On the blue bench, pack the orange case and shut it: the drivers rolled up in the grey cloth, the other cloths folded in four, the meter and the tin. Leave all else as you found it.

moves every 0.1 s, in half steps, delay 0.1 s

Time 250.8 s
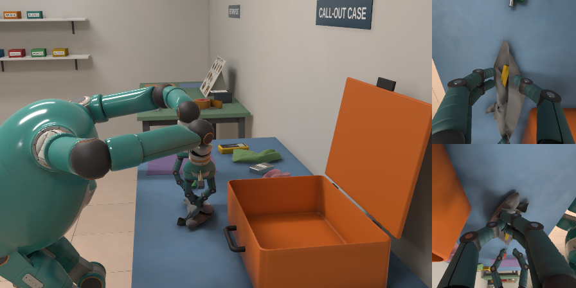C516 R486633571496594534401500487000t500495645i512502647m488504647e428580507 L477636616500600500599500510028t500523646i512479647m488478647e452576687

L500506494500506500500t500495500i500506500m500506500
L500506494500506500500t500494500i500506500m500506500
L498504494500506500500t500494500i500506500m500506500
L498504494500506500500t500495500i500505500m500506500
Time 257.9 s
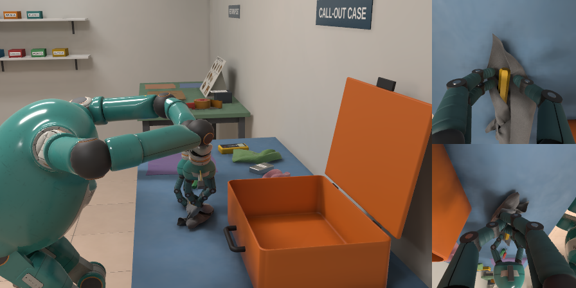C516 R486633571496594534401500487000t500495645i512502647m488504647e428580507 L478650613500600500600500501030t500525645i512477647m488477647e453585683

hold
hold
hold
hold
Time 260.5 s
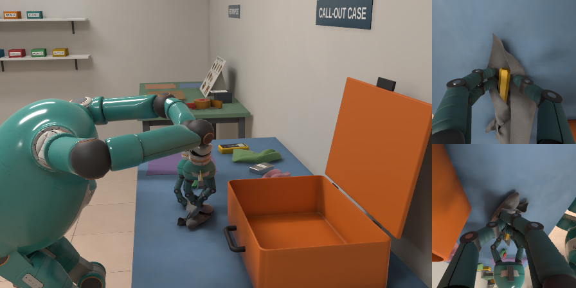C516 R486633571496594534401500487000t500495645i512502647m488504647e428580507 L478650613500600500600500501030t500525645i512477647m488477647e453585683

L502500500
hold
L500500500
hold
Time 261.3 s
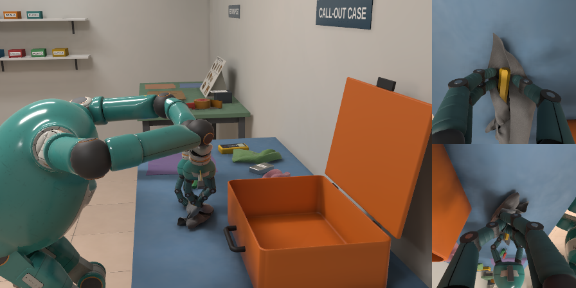C516 R486633571496594534401500487000t500495645i512502647m488504647e428580507 L479650613500600500600500501025t500522645i512480647m488480647e453585683

Lt500495500i500505500m500505500
Lt500495500i500505500m500506500
Lt500495500i500505500m500506500
Lt500498499i500502499m500502499
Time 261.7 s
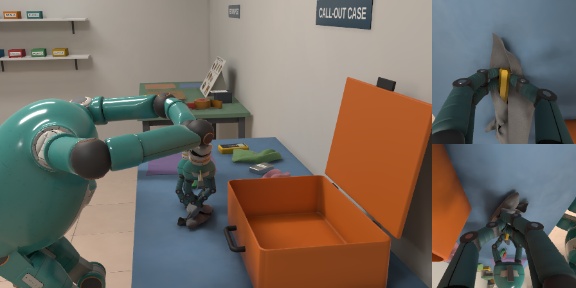C516 R486633571496594534401500487000t500495645i512502647m488504647e428580507 L479650613500600500600500501016t500518646i512484647m488484647e453585683

Lt500491497i500507498m500508497
Lt500484494i500512496m500513495
Lt500481492i500514494m500515494
hold
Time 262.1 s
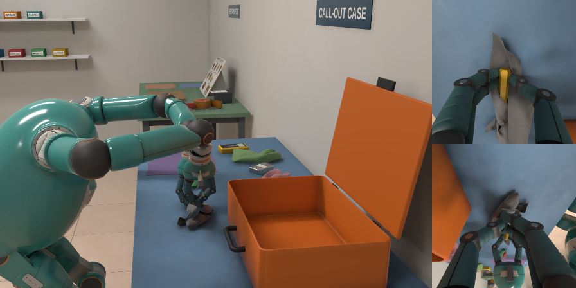C516 R486633571496594534401500487000t500495645i512502647m488504647e428580507 L479650613500600500600500501014t500516646i512486647m488485647e453585683

hold
Li500513495
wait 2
L500496500
L500492500
L500490500
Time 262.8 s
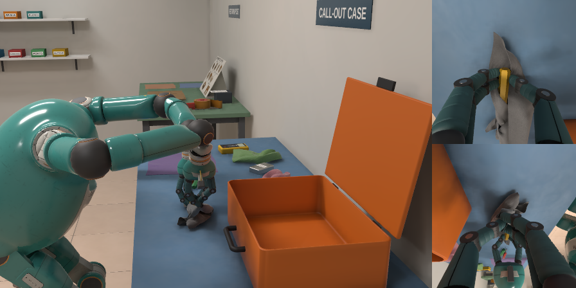C516 R486633571496594534401500487000t500495645i512502647m488504647e428580507 L479650613500600500600500501013t500516646i512486647m488485647e453585683

L500490500498500500500
L500488502496500500500
L500486502492500500500
L500484500490500499500
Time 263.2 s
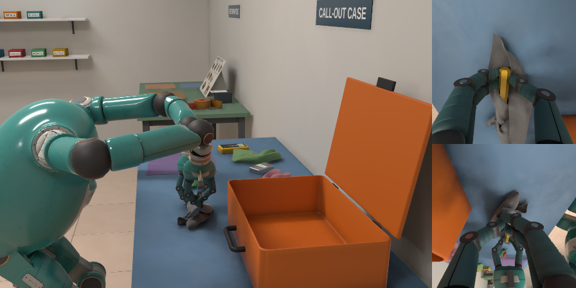C516 R486633571496594534401500487000t500495645i512502647m488504647e428580507 L479647613500600498600500501013t500516646i512486647m488485647e453583684

L500484500490500499500
L500484502492500500500
L498484502492500500500
L500484500490500497500
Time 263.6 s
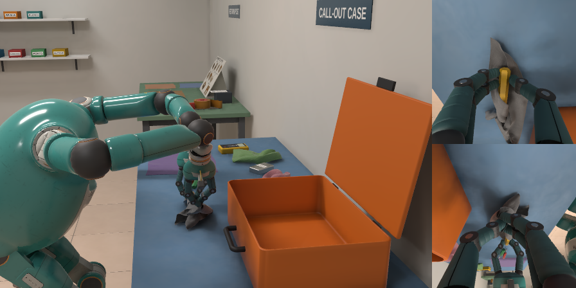C516 R486633571496594534401500487000t500495645i512502647m488504647e428580507 L479644613501600491600499501013t500516646i512486647m488485647e454583689

L500484500490500497500
hold
hold
L500500500
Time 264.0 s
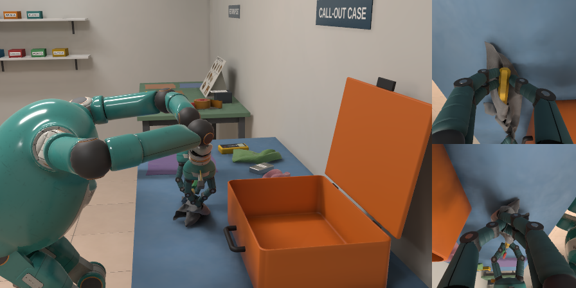C516 R486633571496594534401500487000t500495645i512502647m488504647e428580507 L479641613502599486600498501013t500516646i512486647m488485647e454582692

hold
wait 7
R497506488502500500500
R493512476
R490514469504500500500
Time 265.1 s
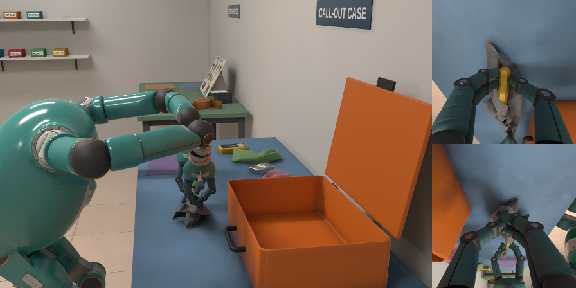C516 R486633570496594535401500487000t500495645i512502647m488504647e427580506 L479641613502599486600498501013t500516646i512486647m488485647e454582692

R490512469504500500500
R492512469504500500500
R492514469
R492514469504500502500
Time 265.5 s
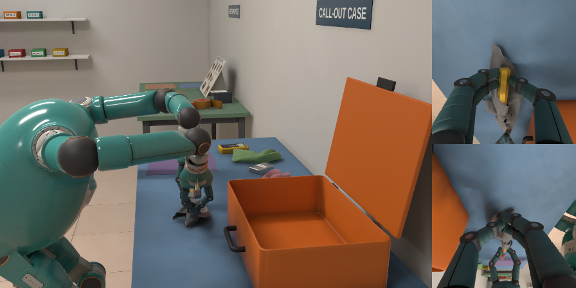C516 R484636564496593537401501487000t500495645i512502647m488504647e421578504 L479641613502599486600498501013t500516646i512486647m488485647e454582692

R492512469
R492512469504500500500
R492514471
R492514471504500500500
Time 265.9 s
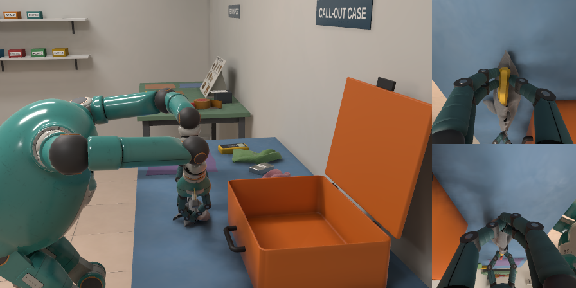C516 R482639557495592540401500487000t500495645i512502647m488504647e417576503 L479641613502599486600498501013t500516646i512486647m488485647e454582692

R494512472
R495506482
R498502494
hold
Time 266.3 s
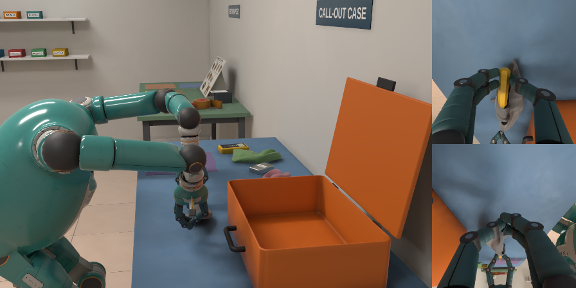C516 R481641552495591542401500487000t500495645i512501647m488504647e414574502 L479641613502599486600498501013t500516646i512486647m488485647e454582692

hold
R500500496
R500502492
R501502488
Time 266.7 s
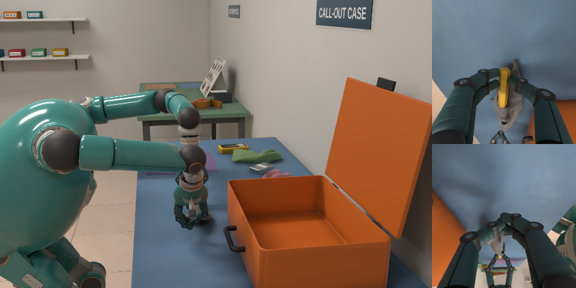C516 R481641551495591542401500486000t500495645i512501647m488504647e414574502 L479641613502599486600498501013t500516646i512486647m488486647e454582692

R501502486
R499502486
R499502486
R501502486
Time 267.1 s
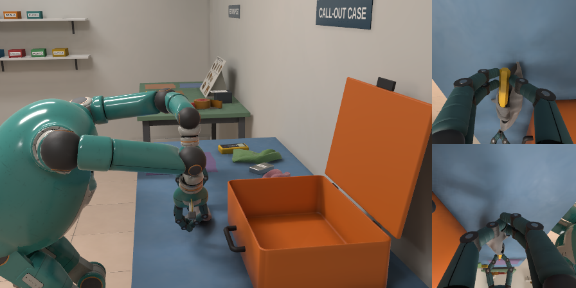C516 R481642549494591542401500486000t500495645i512501647m488504647e414574502 L478641613502599486600498501013t500516646i512486647m488486647e454582692

R501502484
R501502484
R501502482
R501502484
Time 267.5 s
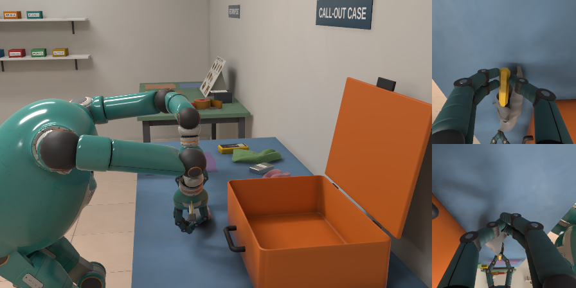C516 R481642547494591542401500486000t500495645i512501647m488504647e413574502 L478641613502599486600498501013t500516646i512486647m488486647e454582692

R501502486
R499502484
R499502484
R501502486500502500500
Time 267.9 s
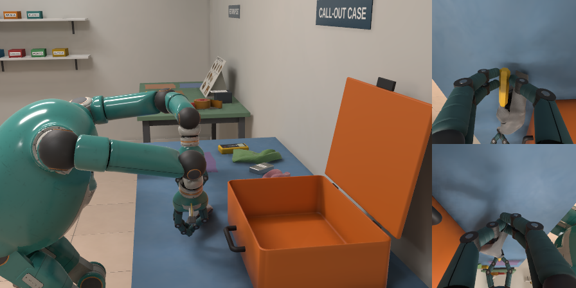C516 R481643544494591542401500486000t500495645i512501647m488504647e413574502 L478641612502599486600498501013t500516646i512486647m488486647e454582692

R501502484
R501502484
R501502482
R500498502 L500500500500500500500
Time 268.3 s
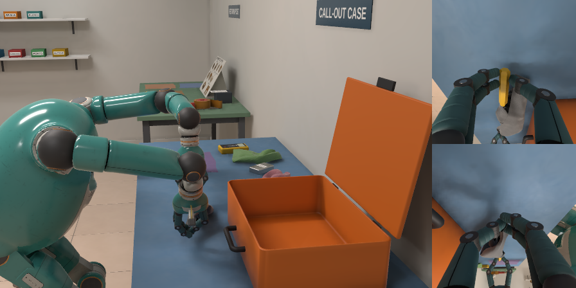C516 R481643543495590543401500487000t500495645i512501647m488504647e412573502 L478641612502599485600498501013t500516646i512486647m488486647e454582692

hold
R500498504500500500500
R500500500
hold
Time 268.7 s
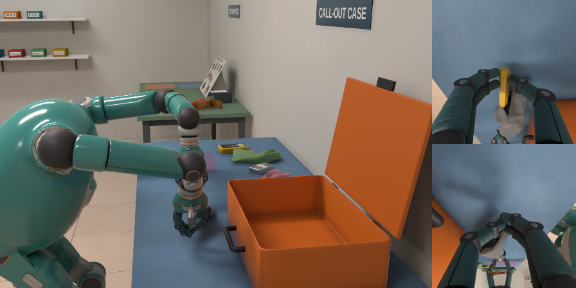C516 R481643543495590542401500487000t500495645i512501647m488504647e412573502 L478641612502599485600498501013t500516646i512486647m488486647e454582692

hold
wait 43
R502500498
R502500496
R500500494498500500500
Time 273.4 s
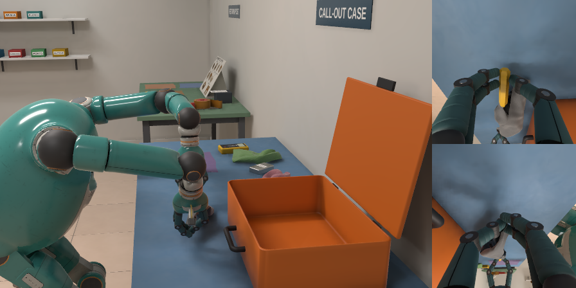C516 R481643543495590542401500487000t500495645i512501647m488504647e412573502 L478641612502599485600498501013t500516646i512486647m488486647e454582692

R498500492
R498502492
R500502492
R500500492
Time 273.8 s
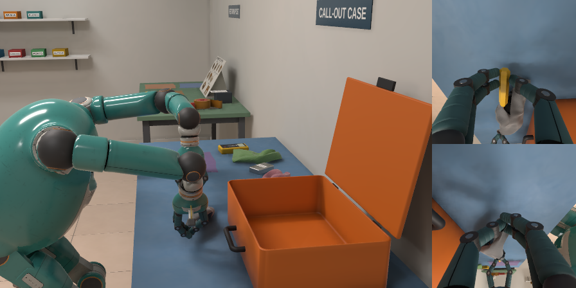C516 R481643542495591542401500487000t500495645i512501647m488504647e412573502 L478641612502599485600498501013t500516646i512486647m488486647e454582692

R500500492
R501502490
R501502490
R501502490
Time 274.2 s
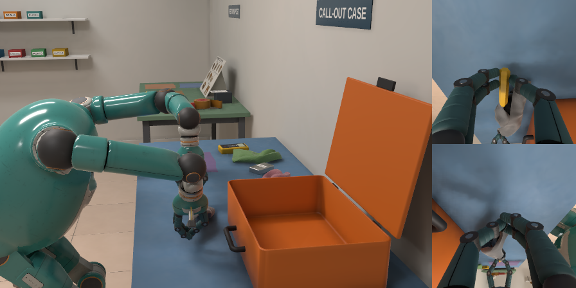C516 R481644541495591542401500487000t500495645i512501647m488504647e412573502 L478641612502599485600498501013t500516646i512486647m488486647e454582692

R499500490
R499500490
R501502488
R501502488
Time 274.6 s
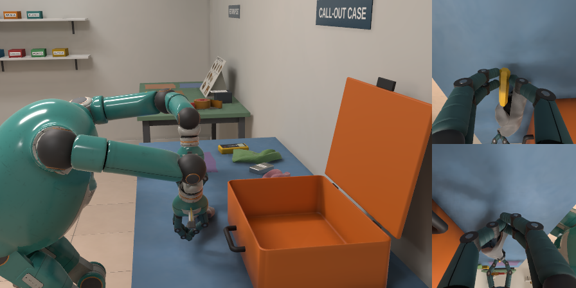C516 R481644539495591542401500486000t500495645i512501647m488504647e412573502 L478641612502599485600498501013t500516646i512486647m488486647e454582692

R499502488
R499500488
R499500486
R501502486
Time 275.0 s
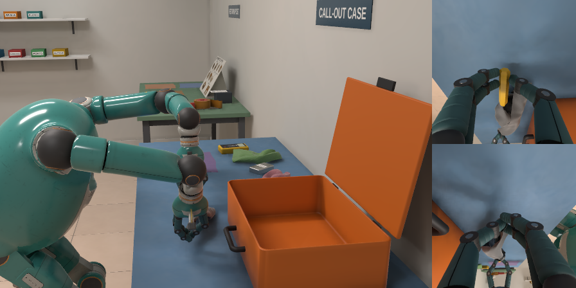C516 R481644538495591542401500486000t500495645i512501647m488504647e412573502 L478641612502599485600498501013t500516646i512486647m488486647e454582691

R501502490
R499502490
R499502490
R499502490
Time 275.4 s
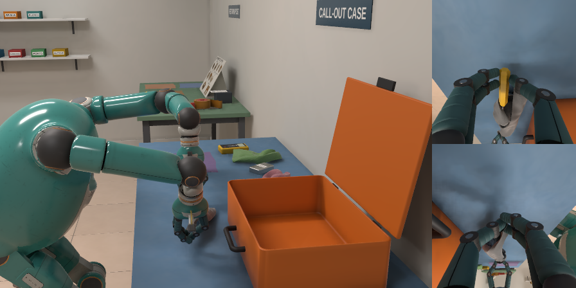C516 R481644536495591542401500487000t500495645i512501647m488504647e412573502 L478641612502599485600498501013t500516646i512486647m488486647e454582692

R499502490 Li500514494m500513495
R501500488
R501500488
R501502488
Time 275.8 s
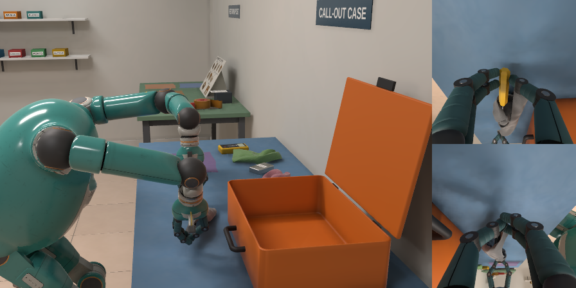C516 R481644535494591542401500486000t500495645i512501647m488504647e412573502 L478641612502599485600498501013t500516646i512486647m488486647e454582692

R499502490
R498500492
R500500492
R500502492
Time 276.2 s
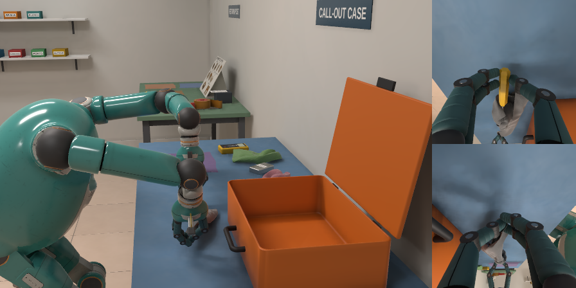C516 R481645533494591542401500487000t500495645i512501647m488504647e411573502 L478641612502599485600498501013t500516646i512486647m488486647e454582692

R501502490
R501500490
R501500490
R501500490
